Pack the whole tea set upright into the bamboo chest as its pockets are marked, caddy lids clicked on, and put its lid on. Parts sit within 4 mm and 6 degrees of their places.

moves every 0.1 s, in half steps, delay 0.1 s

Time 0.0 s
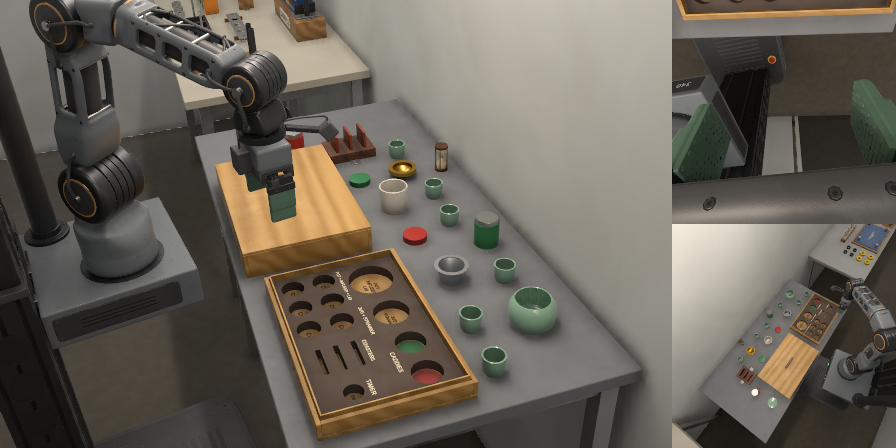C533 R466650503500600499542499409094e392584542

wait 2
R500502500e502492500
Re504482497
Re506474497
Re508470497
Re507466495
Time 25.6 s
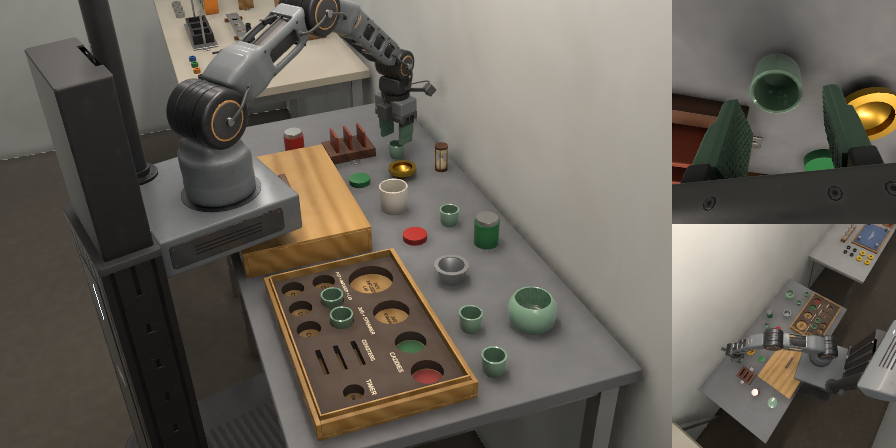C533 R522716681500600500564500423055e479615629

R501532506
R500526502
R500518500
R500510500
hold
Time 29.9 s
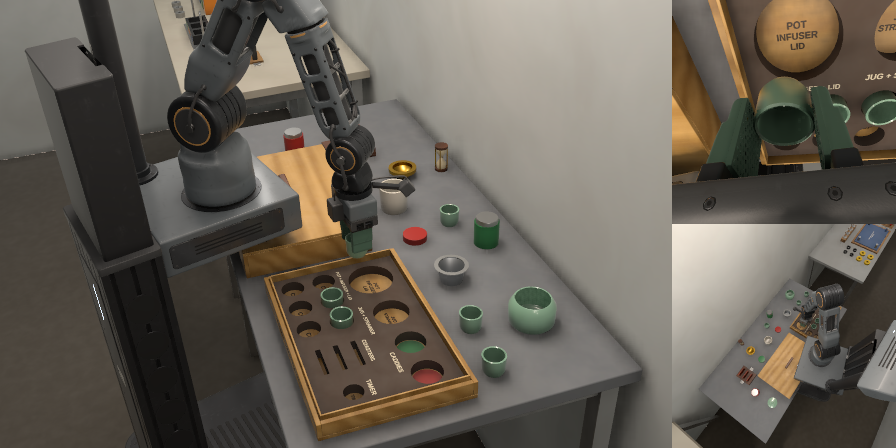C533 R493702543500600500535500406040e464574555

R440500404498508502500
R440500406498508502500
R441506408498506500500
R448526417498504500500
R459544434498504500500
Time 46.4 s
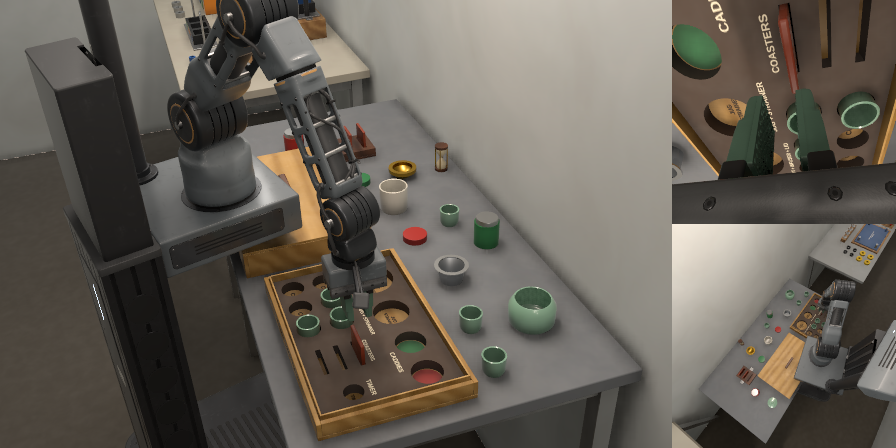C533 R496705504500600500404500472020e465583536

R508498612
R508500612
R508500612
R508500612
R508500614
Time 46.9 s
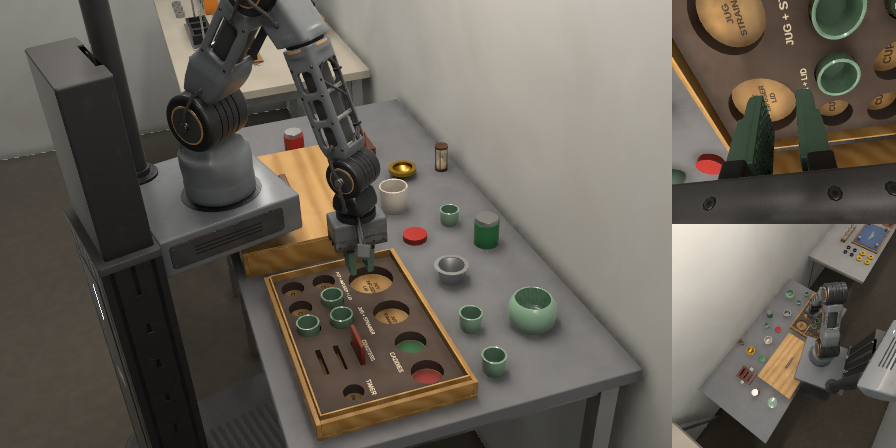C533 R498703533500600500404500472020e467577551

R508500614
R508502612
R506502612
R506500612
R504500613
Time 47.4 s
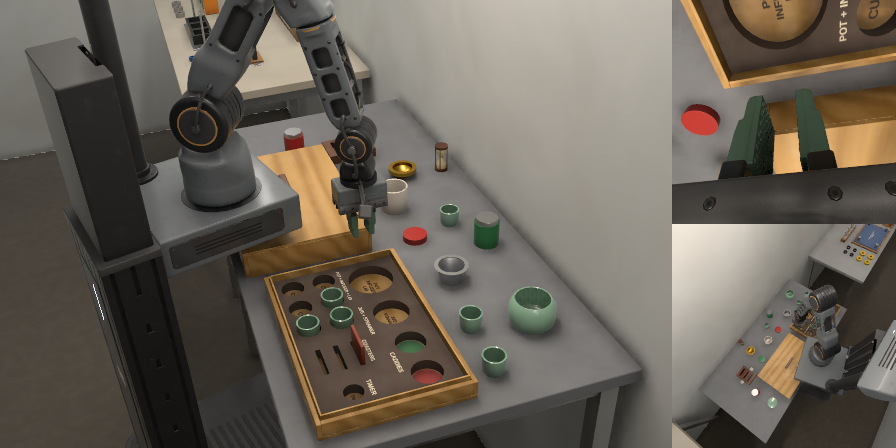C533 R499704563500600500404500472020e469575567

R500500613
R498500616
R498500616
R498502614
R496502614
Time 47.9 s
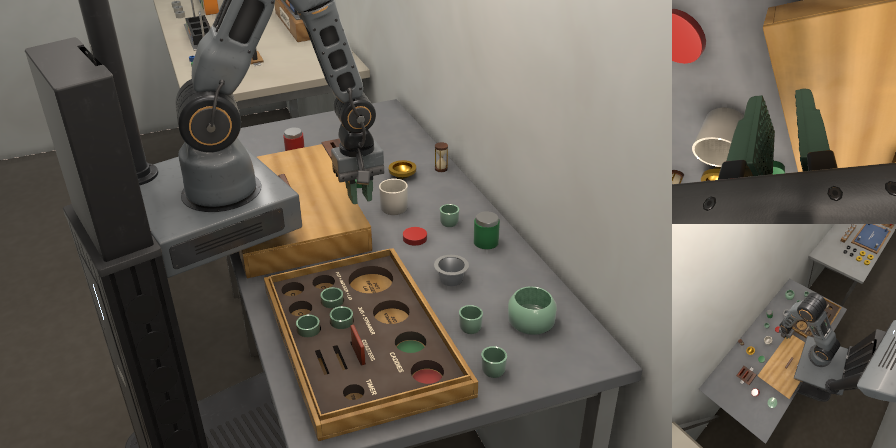C533 R498703596500600500404500472020e469575587

R494500614
R496500614
R496500616500500502500
R496502616
R496502614
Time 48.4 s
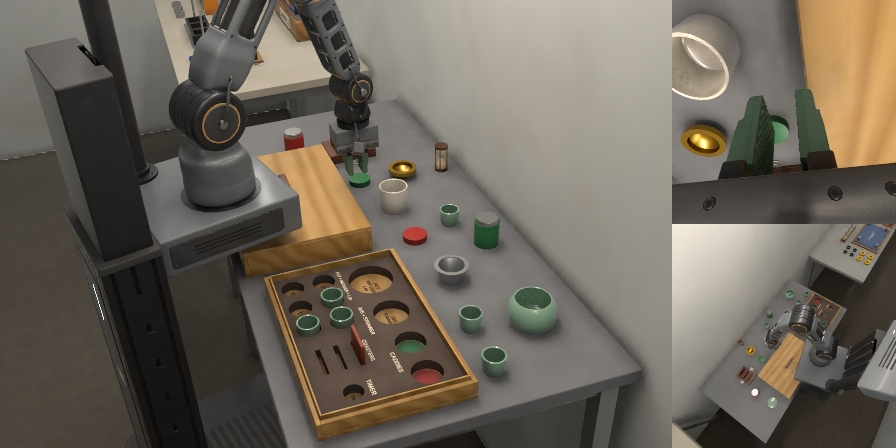C533 R496703626500600499404500472020e466579603

R496500614
R496500614
R496500614
R496502614
R494502614
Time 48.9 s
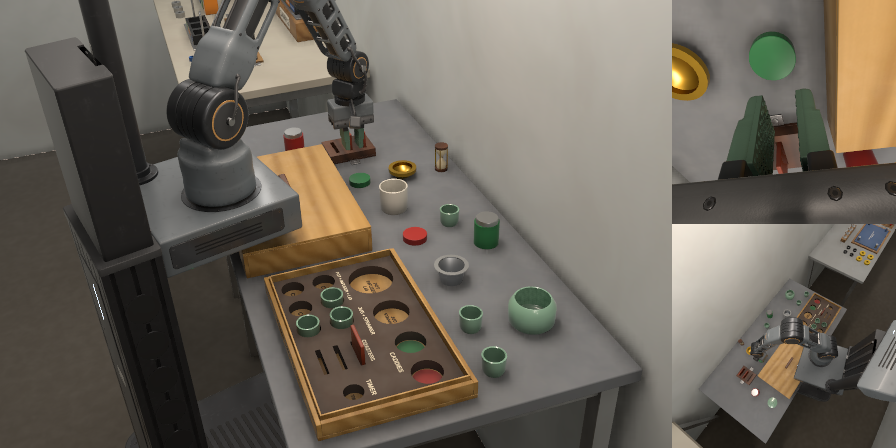C533 R495703653500600499404500472020e465585615

R494502612
R496504612
R497508610
R496510602
R496514576
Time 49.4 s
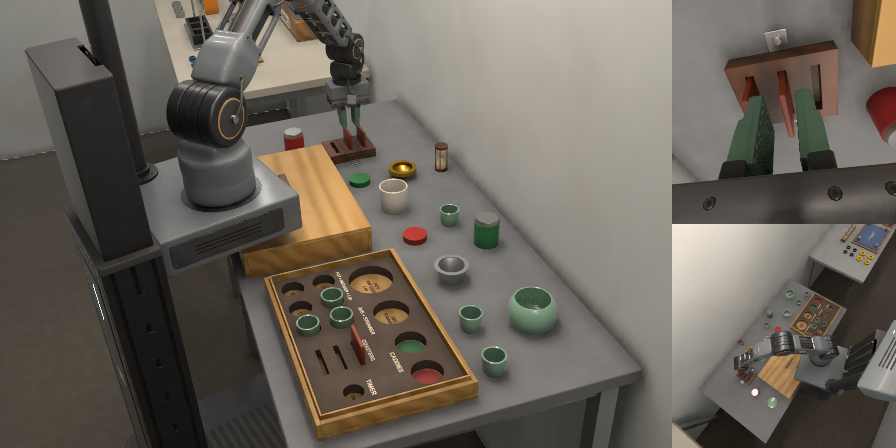C533 R493704684500600499404500472020e463598629

R498518549
R500512524
hold
hold
hold
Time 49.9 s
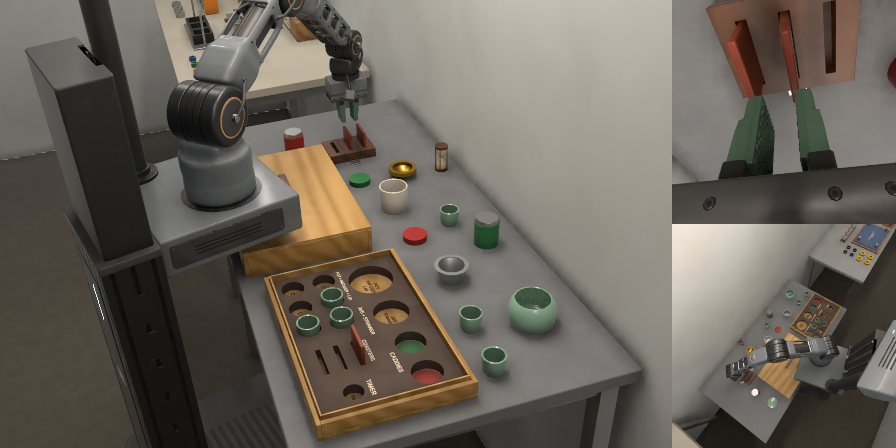C533 R492707696500600500404500472020e463606635

R499510484
R495522470
R496534472
R497542482500502500500
R499540492
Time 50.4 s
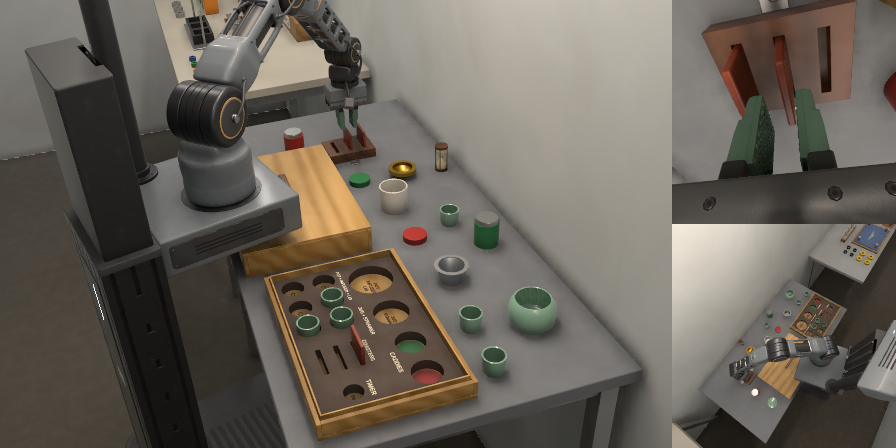C533 R492713691500600500404500472020e464607635

R500526498
R500514498
hold
hold
R502498500500500500486
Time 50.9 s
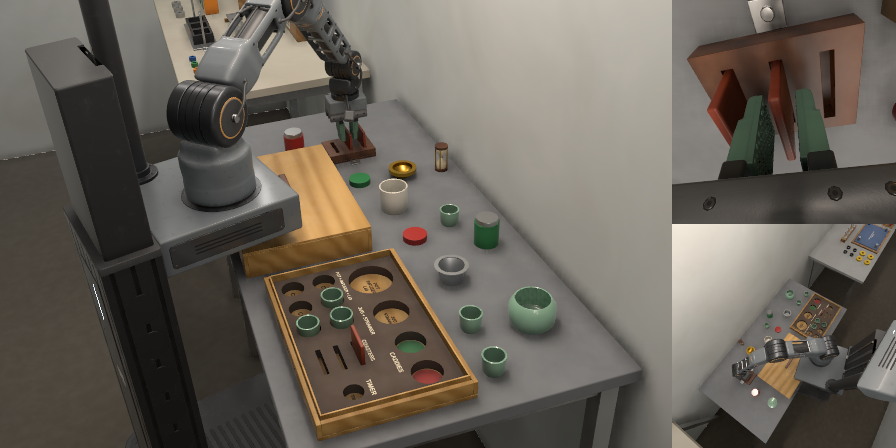C533 R491718690500600500404500473020e465609636

hold
R500500500
hold
hold
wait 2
R500500500500500500497
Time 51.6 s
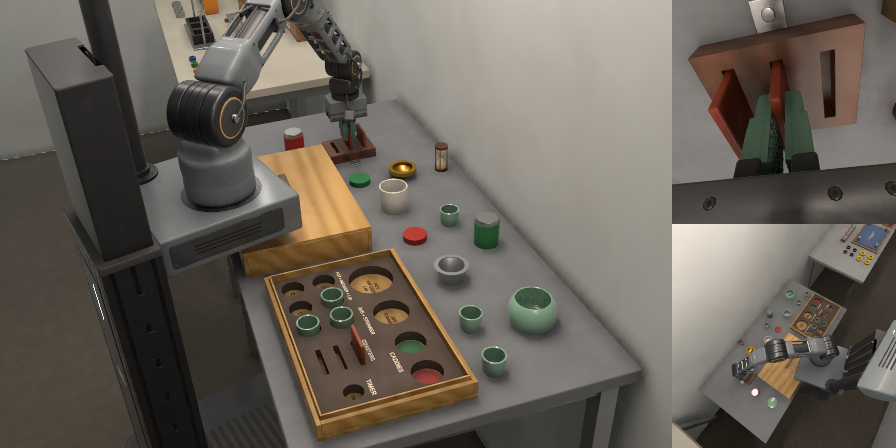C533 R491718690500600500404500473006e465609636

hold
hold
hold
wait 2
R500474500
R502446498
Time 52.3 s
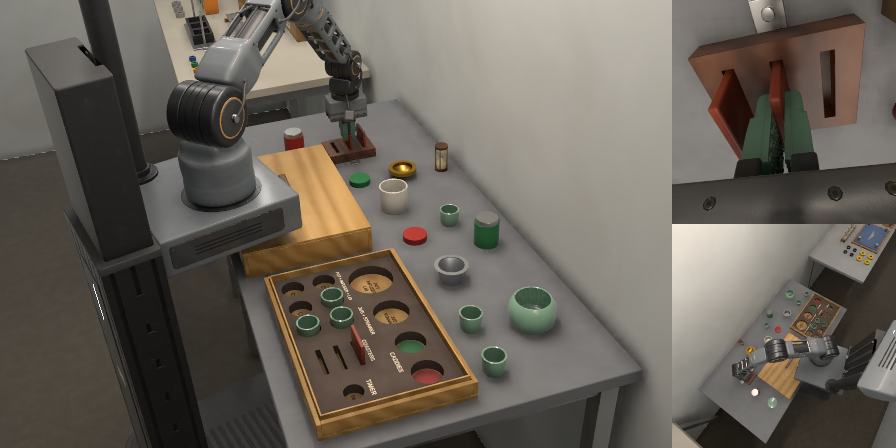C533 R491717690500600500404500473006e465609636

R501422482
R502414461
R504424435
R506444412
R508464395
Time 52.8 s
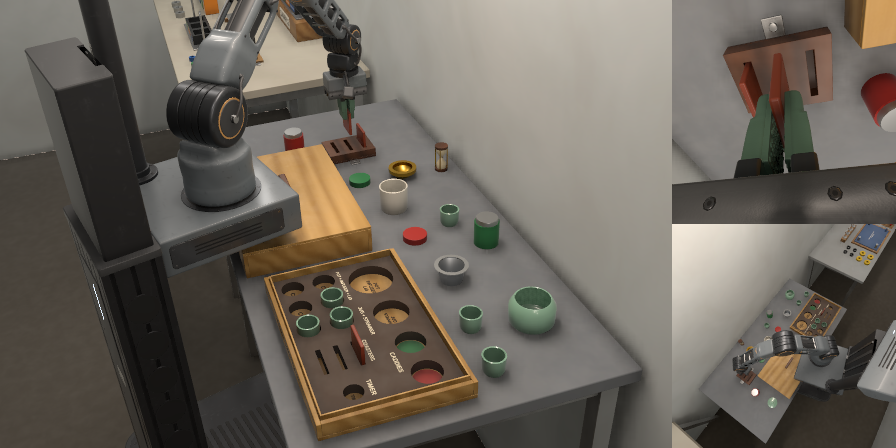C533 R492697677500600500404500473006e461590623

R507478392
R507488390
R507494390
R506500388
R508500387
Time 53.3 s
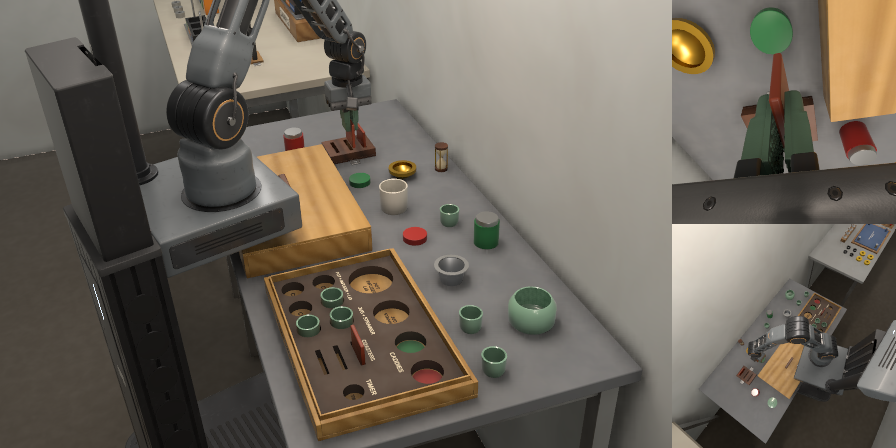C533 R495693648500600500404500473006e460578607

R509500389
R506500388
R506502388
R509500389
R509500389
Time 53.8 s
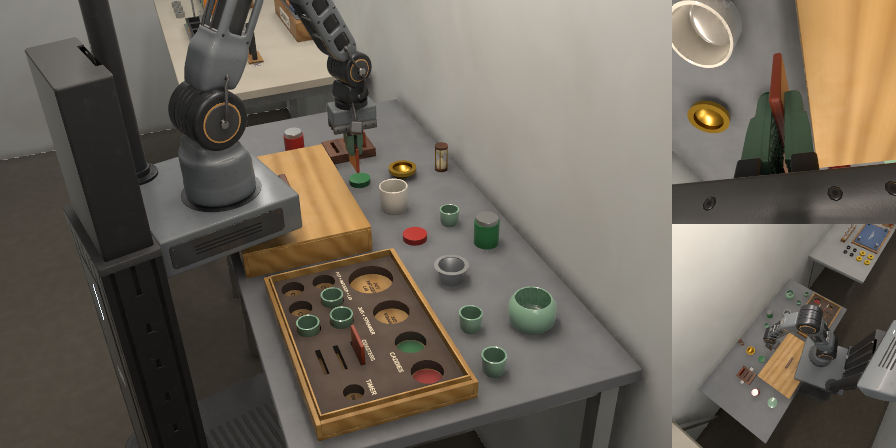C533 R497693618500600500404500473006e460572592

R508500387
R508500387
R506500388
R506500388500498498500
R504502388
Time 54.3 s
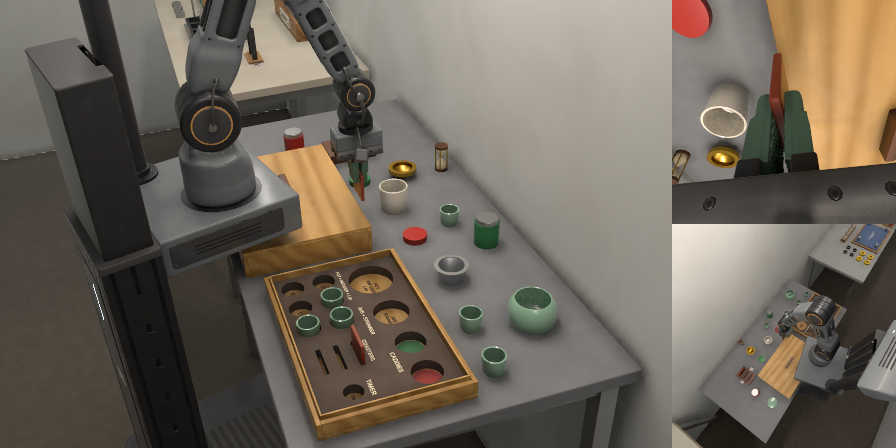C533 R499693588500600501404500473006e459569579

R500502387
R498500387
R494500388
R488500388
R484500387
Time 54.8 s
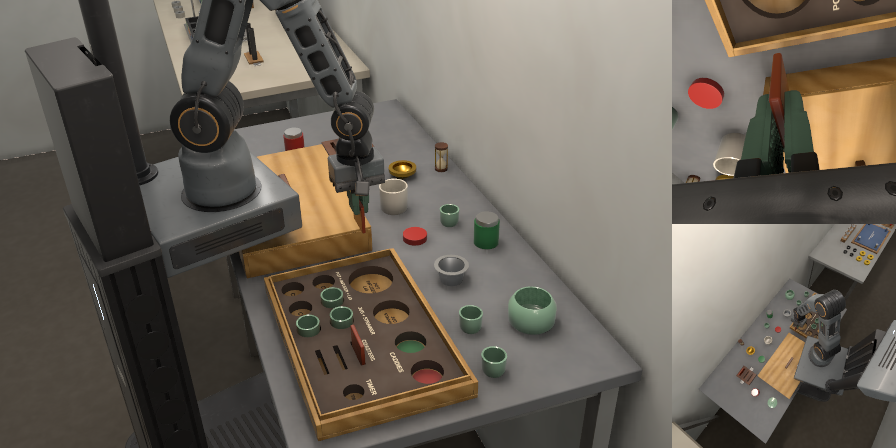C533 R498693561500600501404501472006e458569569

R482500387
R482500387
R480502388
R478502388
R478500386
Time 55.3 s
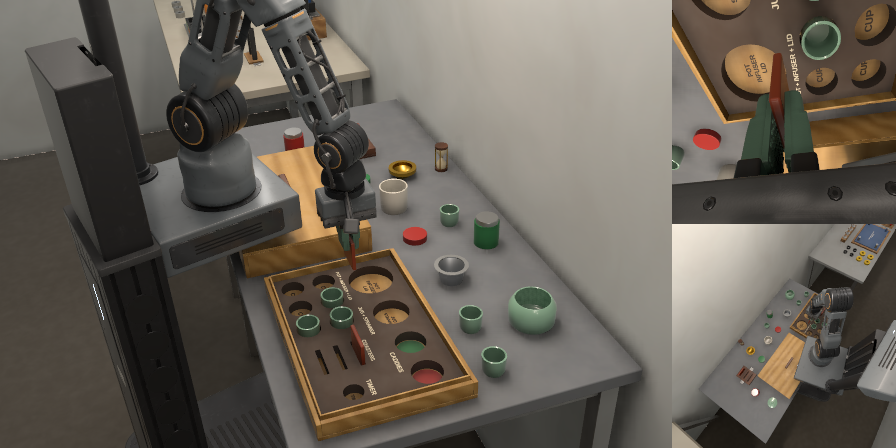C533 R493693532500600501404501472006e457571557

R478500388
R478502388
R478506388
R479516394
R484546413
